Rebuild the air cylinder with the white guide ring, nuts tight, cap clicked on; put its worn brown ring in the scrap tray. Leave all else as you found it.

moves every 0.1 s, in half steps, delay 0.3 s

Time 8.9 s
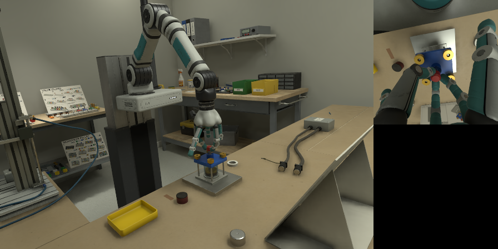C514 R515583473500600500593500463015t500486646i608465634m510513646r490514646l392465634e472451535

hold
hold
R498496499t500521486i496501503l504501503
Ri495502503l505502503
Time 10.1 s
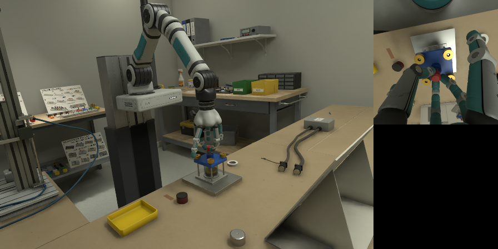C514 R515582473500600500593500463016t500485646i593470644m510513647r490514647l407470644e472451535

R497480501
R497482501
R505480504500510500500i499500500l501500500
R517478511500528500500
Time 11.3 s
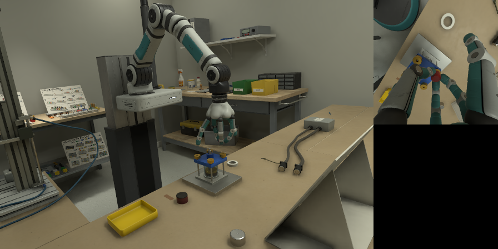C514 R530579480499600500539500408015t500486646i589471645m510513647r490514646l411471645e477450539

R556546527500592500500
R555548529499592497500
R555554529499592497500
R556562527499592497500
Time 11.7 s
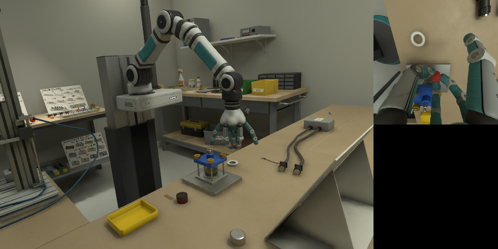C514 R543588486499600500471500404015t500486645i589471645m510513647r490514646l411471645e485457539

R550570525501584498500
R541572522501570498500
R525564513498546499500
R511550506498522499500
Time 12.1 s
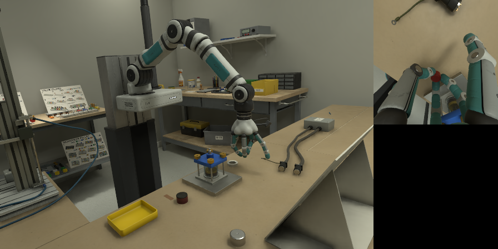C514 R555601492500600500417500445015t500486645i589471645m510513647r490514646l411471645e495468539

R501530503
R497512501t500524482m483480482r516479482
R498500499t500512493m491490493r508489493
Rt500501500m500499500r500499500
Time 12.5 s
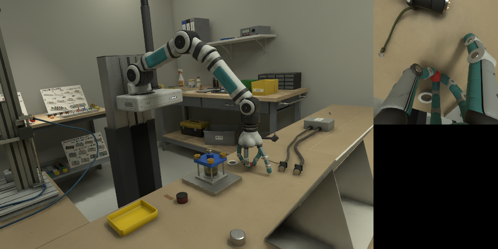C514 R560614495499600500404499471015t500486645i589471645m510513647r490514646l411471645e501479539

Rt500500499m501500500r500501500
Rt500500499m501501500
Rt500500499r500501499
Rt500500499m500501499
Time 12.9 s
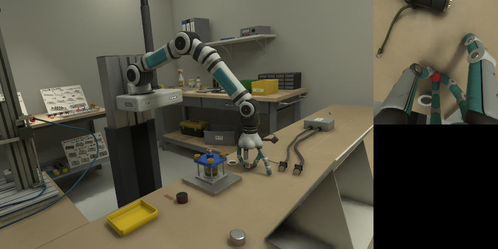C514 R560615495500600500404500471018t500484646i589471645m510514647r489515647l411471645e502481538

Rt500496499i503499499m503505499r497504499l497499499
Rt500494500i512496493m503505499l488496493
Rt500494501i513496492r497503500l487496492
Ri513496492m501501501r499501501l487496492
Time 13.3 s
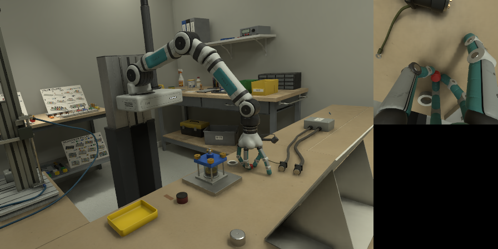C514 R560615495500600500404500471021t500483645i589471645m511515647r489516646l411471645e502481538

Rt500499501i511497492l489497492
Ri509497493l491497493
Ri508497494l492497494
hold
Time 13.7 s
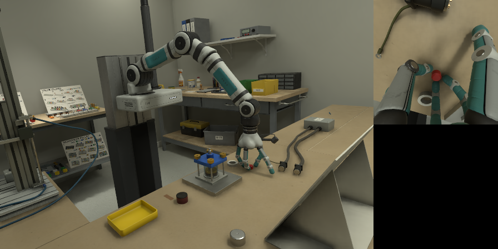C514 R560615495500600500404500471031t500477646i603466637m514519647r486520646l397466637e502481538

hold
R496486499
R494466498500502500500
R481444489501514503500t500499500m500501500
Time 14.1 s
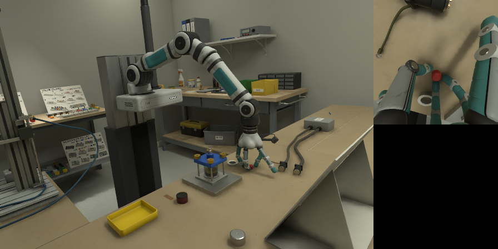C514 R560615495500600500404500471031t500477646i612463630m514519647r486519647l388463630e502481538

R458428474500528504500
R439420458499540508500
R428418452500548513500
R424420451498554512500
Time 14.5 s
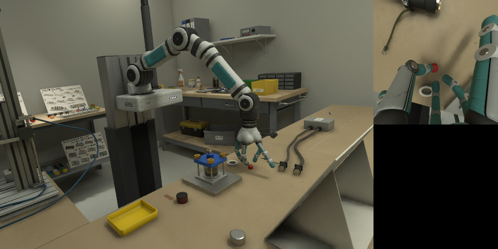C514 R558607493499600500403499478031t500476646i613463629m514519647r486519647l387463629e500476539

R421422447495554513500
R424430451495552513500
R432446453496548511500
R446470463497536509500
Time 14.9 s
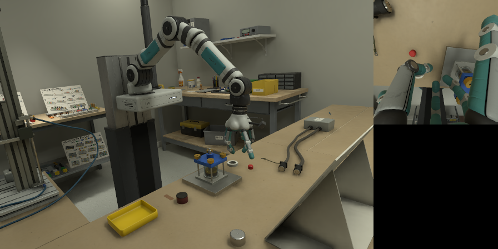C514 R543589482491600500401491515032t500476646i613463629m514520647r486519647l388463629e490464537

R462494475497524508500
R480506490498514506500
R492504497
hold
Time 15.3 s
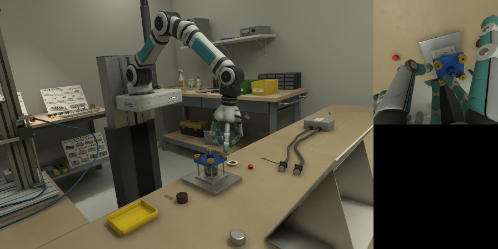C514 R530580473484599501412486545032t500476646i613463629m514520647r486519647l388463629e483459535

hold
hold
R498520499
R499538497
R499542497
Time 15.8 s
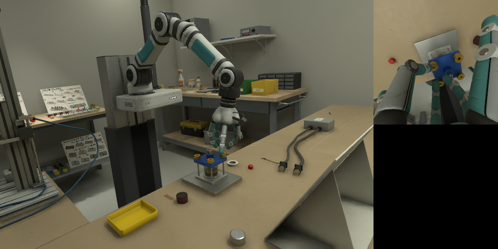C514 R528581472482598501414484548032t500476646i613463629m514520647r486519647l388463629e483460534

R498534499t500501500m499498500r501498500
R497520501t500505500m497495500r503496500
Rr503496500
Rt500505500m496495500r503495500
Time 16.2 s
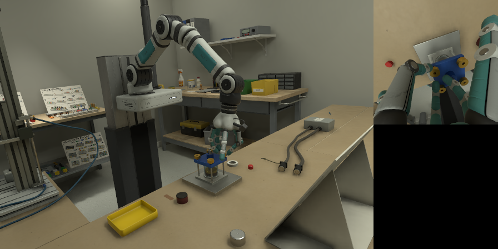C514 R528587472482598501414484548032t500476646i613463629m514520647r486519647l388463629e485464532

Rt500505500m496495499r503495499
Rt500501500m499498499r501499499
Rt500504497i499501501m497496497r503496497l501501501
Rt500508495i495502505m495493495r505493495l505502504
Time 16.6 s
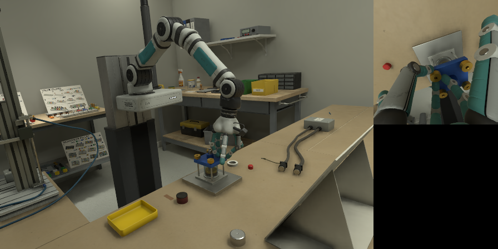C514 R528590472482598501414484548023t500481647i613463629m511516647r488516647l388463629e485465531

R498498499501492498500t500511494i494502505m493491494r507491494l506502505
R498496499507458498500t500510495i494502505l506502505
R498496499515420499500i494502505l506502505
R497496501517402500500i494502505r507492495l506502505
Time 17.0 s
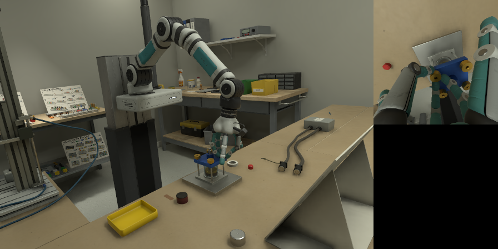C514 R528590472482598501414484548021t500482646i611464631m511515647r489515647l389464631e485465531

R497496501517398500500i494502504m495491495l506502504
R497498501518398498500i494502504r508492495l506502504
R497498501518398498500l507502504
R497496501517398500500i495502503l507502504
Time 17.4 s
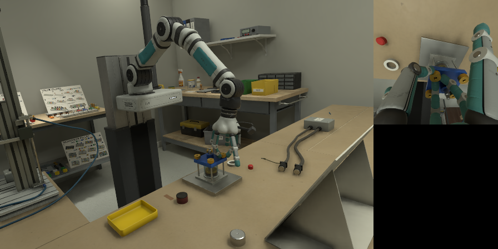C514 R528590472483598501402483490020t500482646i603467638m510515647r488515647l397467638e485465531

R497496501517398500500i495502503l507502504
R497498501520398499500
R497498501520400499500i496501502m495493496l504502502
R497498501517400500500
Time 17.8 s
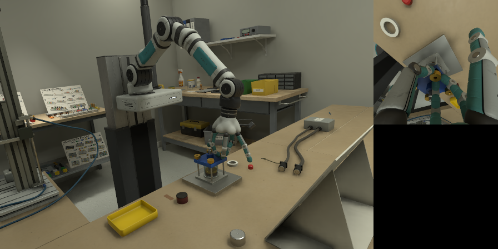C514 R528590472483598500438489422019t500482646i597469642m510514646r489514647l405469642e485465531

R497498501517398500500
R497496501517398500500t500511494i497501501r506493495l501500500
R496498500520398499500
R496498500520398499500
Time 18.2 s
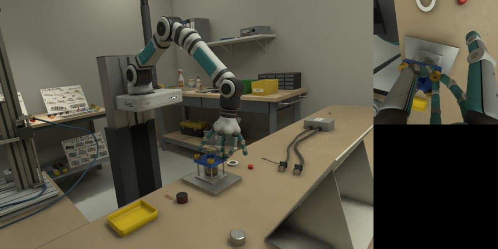C514 R528590472483599500509502400019t500481647i592470644m510513646r490514647l410471645e485465531

R496498500517398500500
R496498500517398500500i499500500m498491496r505494496
R497498501519398501500
R497498501519398501500m504486496r503494497
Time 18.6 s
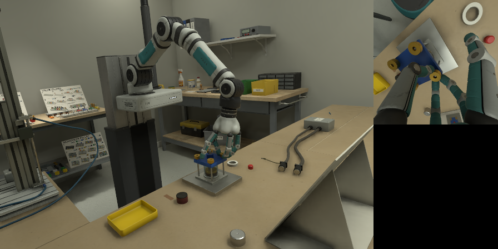C514 R528590472483599501569512429019t500481647i590471645m509515646r490513646l411471645e485465531

R497498503519398501500t500512493m508484496
R496496505519398501500t500507496m503492498r502498498
R495496509519398501500t500501500m503498500r501502500
R494496511517412500500t500497501m504500501r501504501
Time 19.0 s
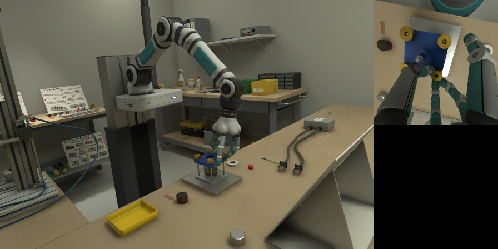C514 R529590471483599500598517508019t500482646i589471645m501519645r490511645l411471645e485465531

R495496507504482501500m503501501
R495498502491558501500t500498500m503501500r502502500
R497500503485596501500t500498500r502502499
R497500501482602502500t500496500i501500499m504503500r501505499l498500499
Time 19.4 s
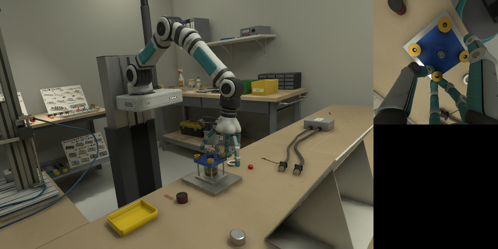C514 R529590472483599501573512567022t500481647i589471645m501520645r486512646l411471645e485465531

R497500501482602502500t500497500
R498498499482602502500
R498498499483602500500i507498497m503500501r499501501l492497496
R498498499483602500500i515495492m505498501r498501501l486495491
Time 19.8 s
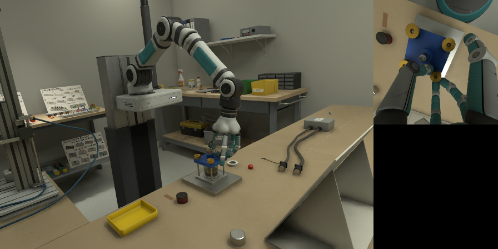C514 R528590472483598501598517504027t500478646i589471644m505521645r489517645l410471644e485465531

R497498501482602502500i514495492m506497501l485495490
R497498501482602502500i514495490l487495490
R497498501481600499500i510497493m503499500l491497493
R498498499481600499500i507498494l494498495
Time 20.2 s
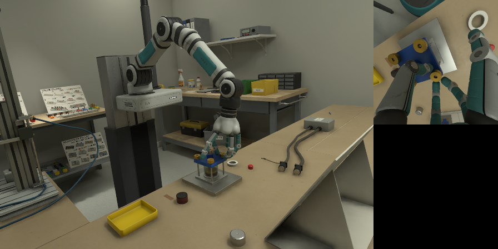C514 R528590472483599501578514439030t500477646i596469641m508522646r488518646l403469641e485465531

R498498499483602500500i504499497l497499498
R497498501483602500500i502499498l498499498
R497498501482602502500
R499498502482602502500
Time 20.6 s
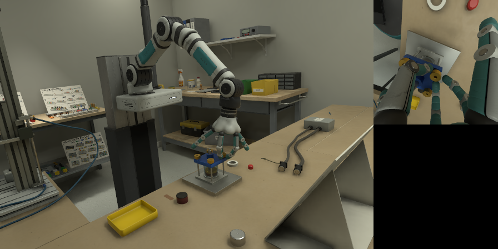C514 R528590472483599501514503401030t500477646i610464631m513519646r487519646l390464631e485465531

R499498502483600500500i502499498
R497498501483600500500i504499496
R496498499483602500500i504499497
R496498500482602502500r498501501
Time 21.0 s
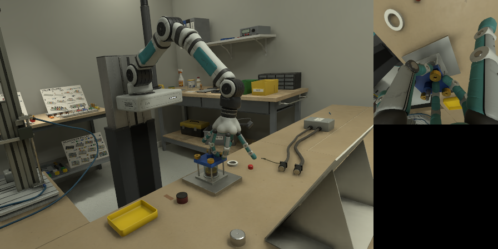C514 R528590472482598501434489426031t500477646i610464632m513520646r487519646l388463629e485465531

R497498501480602501500t500502500i501500499m499498500r500499501
R499498502480602501500t500505500m498496500r502497500
R497498501483594500500m498496500r503496500
R498498499489558500500t500505500m497496500r503496500
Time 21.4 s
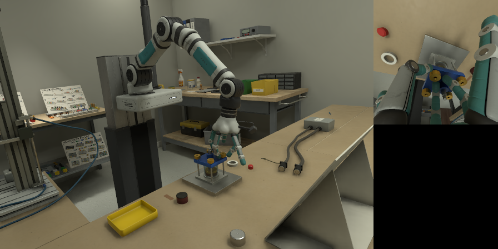C514 R528590472482598501402483494031t500477646i613463629m513520646r487519646l388463629e485465531

Rt500499500m497496500r503496500
R497498501500502500500t500499500m497496500r500500499
Rt500505498i499500501m498497498r502496498l500500501
R498500499503494499500t500510496i495501504m496495496r504493496l502501502
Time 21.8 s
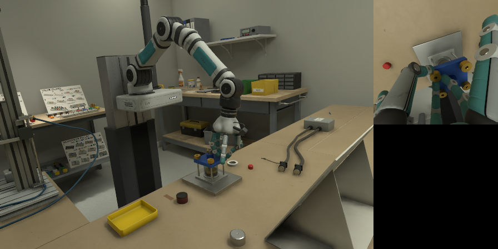C514 R528590472482598501414484548023t500481647i613463629m511516647r489516647l388463629e485465531

R500500500507458498500t500509496i494502505l506502505
R499498502513418499500t500507497i494502505r505494497l506502505
R499498502517400500500i494502505r506494496l506502505
R499498502517398500500t500508496i494502505m496494496r506493495l506502505
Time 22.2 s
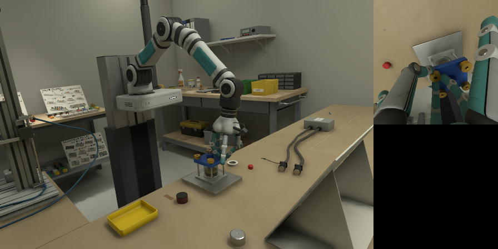C514 R528590472483599501411484543021t500482647i610464631m510515647r488516647l389464630e485465531

R499498502518398498500i494502504m496493496r507492495l506502505
R497498501518400498500i494502504l506502504
R497498501517400500500i494502504m496494496l506502504
R497498501517398500500i493502504m496495497l506502504
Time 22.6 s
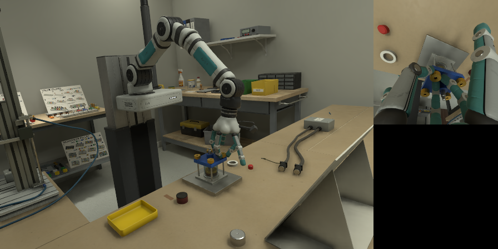C514 R528590472483598500406484470021t500482646i603466637m510515646r489516647l396466636e485465531

R497498501520398499500i493502504r506493495l507502504
R497498501520398499500l507502504
R497498501517398500500i495502502m496496498
R497498501517398500500t500509495l504502502
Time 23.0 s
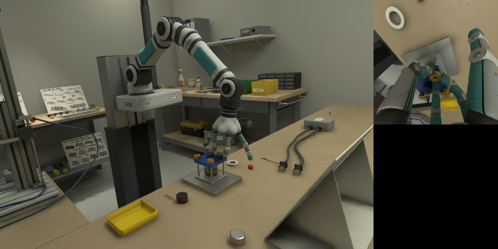C514 R529590472483598500445491417020t500482647i597469641m510514646r489516647l402468641e485465532

R497498501518398498500
R497498501520398499500
R496498500519398501500
R496498500517398500500
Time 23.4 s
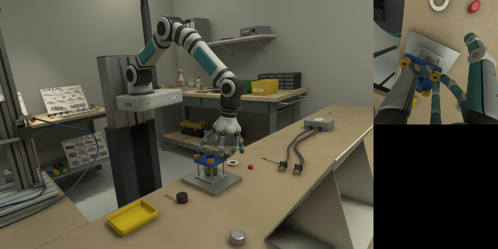C514 R529590472483599500528505404020t500481647i590471645m510514645r489515646l409471645e485465532

R497498501517398500500
R496498499517400500500t500510495m497498499r506495497l501500500
R496498499519400501500
R498498499519398501500
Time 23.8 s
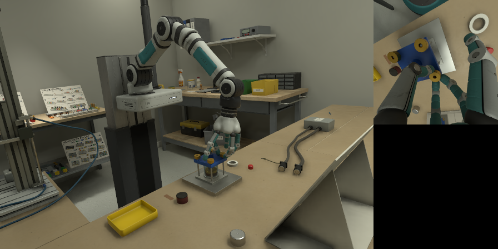C514 R529590472483599500587515452020t500481647i589471645m510514645r489514646l410471645e485465532

R498500499517398500500
R498498499518398498500
R498498499518398498500
R498500499517398500500t500511494m495497497r503495497
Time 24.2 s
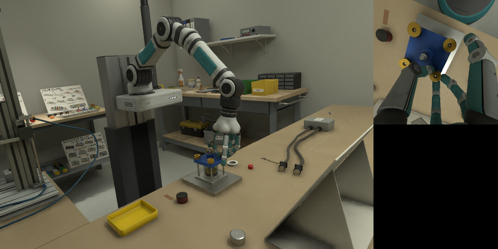C514 R529590472483598501595516527020t500481647i589471645m511514646r491515646l411471645e485465531

R498498499517398500500t500509495m495496497r503495498
R498498499517398500500t500504498m498498499r501498499
R498498499516398497500t500499500m500499500r500499500
R499498502509436499500m500500499r500500499
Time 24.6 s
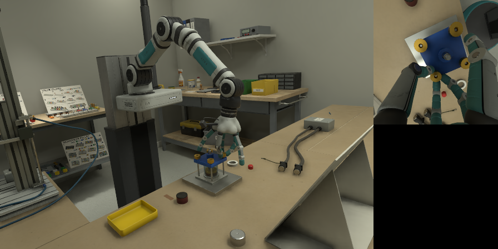C514 R528590472483598501549507587020t500482647i589471645m511515646r491515646l411471645e485465531

R497500501497518501500t500498500m500500499
R497500501487578501500m500500499r500501499
R498498499483600500500t500497500i502499499m501501500r499502500l498499499
R498496499481602499500t500496500m502503500r497503500
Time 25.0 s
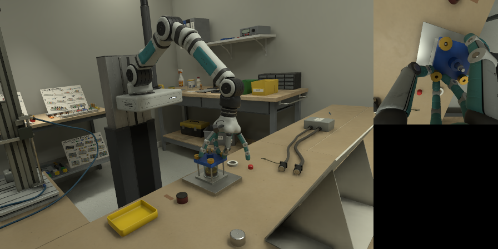C514 R529590472483598501497499600023t500481647i589471645m513516647r490516646l411471645e485465532

R497498501483602500500r498502500
R497498501483602500500i504499498l495499498
R497498501482602502500i511497494m500501500r499500501l487496493
R497498501482602502500i513496492r498500501l484495490
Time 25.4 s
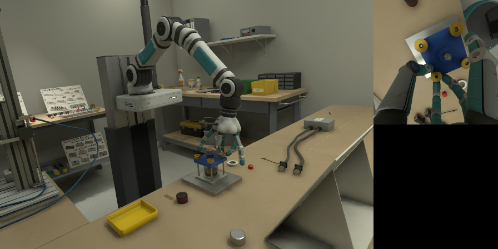C514 R528590472483599501565511576028t500477647i591470644m514517647r489519645l410471644e485465531

R497500501483602500500i512496492l486496491
R498498499483602500500i510496493l490497492
R498498499483602500500i508497494l493498494
R497498501482600502500i506498495l496498496
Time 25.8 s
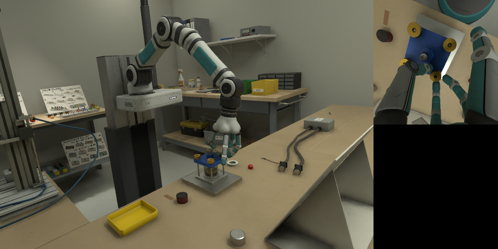C514 R528590472483598501598517507031t500476647i601467638m514519646r487519646l397466637e485465532

R497498501482600502500
R497498501483602500500i503499497l499499499
R497498501483602500500l499500499
R498498499483602500500
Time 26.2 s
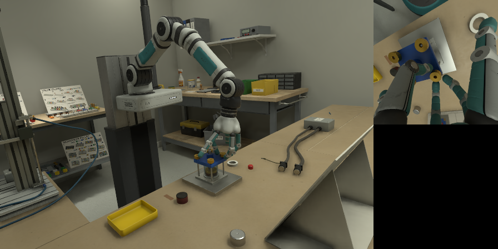C514 R528590472482598501575514435031t500476647i611464631m514519646r487519646l388464630e485465531

R498498499483602500500
R497498501482602502500
R497498501482600502500
R499498502481600499500
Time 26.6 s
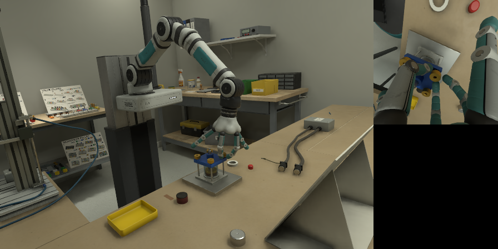C514 R528590472483599501508503400031t500476647i611464631m514519646r487519646l388464629e485465531

R497498501481602499500
R497498501482602502500
R498498499482602502500
R497500501483602500500
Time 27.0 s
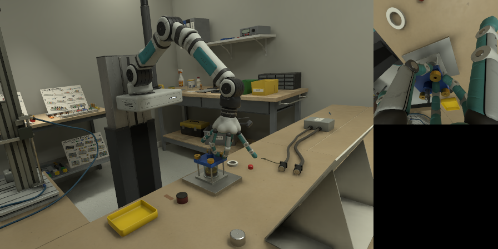C514 R529590472483599501437490423031t500476647i611464631m514519646r487519646l387464629e485465531

R497498501483600500500t500502500i501500499m499499500r500499501
R497498501483600500500t500505500m497496500r502497500
R498498499482598502500r502496500
R498498499487568501500t500505500m497496500r503496500
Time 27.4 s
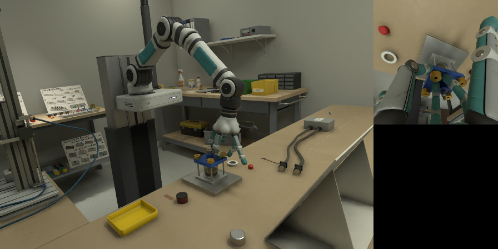C514 R528590472483599501402483491031t500476647i611464630m514519646r487519646l387464629e485465531

R497498501494528500500t500505500m497496500r503496500
Rt500501499m499499499r501499499
Rt500504497m496497497r502496497l502500502
Rt500506496i498501502m495496496r503495496l505501504
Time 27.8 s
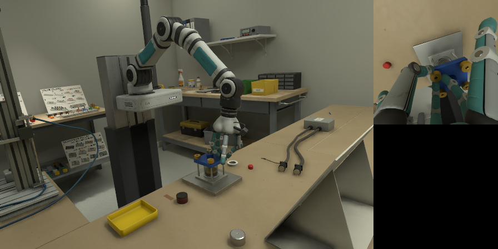C514 R528590472483598501414484548023t500481647i610464632m512515647r489516647l387464629e485465531

Ri495502504r503495497l506502505
R499498502504484500500i493502505l506502505
R499498502511444500500i494502505m496497498r503496498l506502505
R497498501515412499500i494502504l506502505
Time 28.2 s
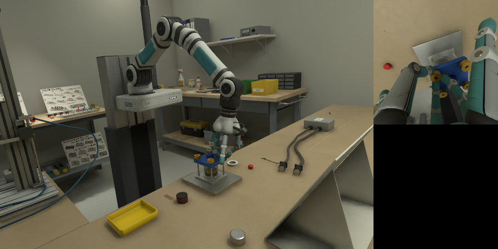C514 R528590472483598501414485548021t500482646i609465633m511514646r489515646l390464632e485465531

R497496501518400498500i494502504m497496497l506502504
R497496501518398498500t500507497m496494497r505495497l506502504
R497498501518398498500t500508496i494502503r506494496l506502504
R497498501517398500500i494502503l507502504
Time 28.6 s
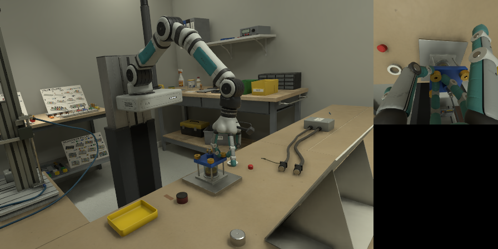C514 R528590472483598501402483503021t500482646i601467639m511515646r488515647l397466637e485465531

R497498501517398500500i494502503l507502504
R497498501518398498500i494502503
R497498501518398498500l505502502
R497498501517398500500
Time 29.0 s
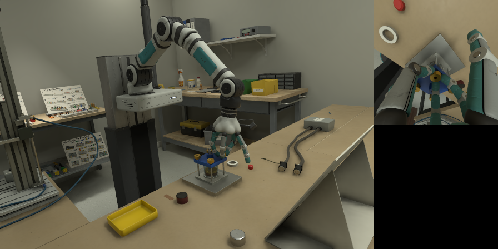C514 R528590472483598501428488432021t500482646i594470643m511514646r488515647l405469642e485465531

R497498501519398501500
R497498501520400499500
R498498499518400498500
R497498501517398500500
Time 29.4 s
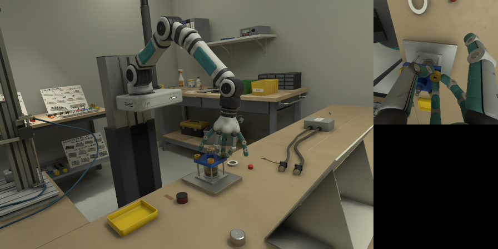C514 R528590472483598500496500400020t500482646i589471645m511514646r488515646l411471645e485465532

R497498501517398500500
R498498499519398501500
R496498499519398501500t500509495m497497498r506496497
R497498501518398498500
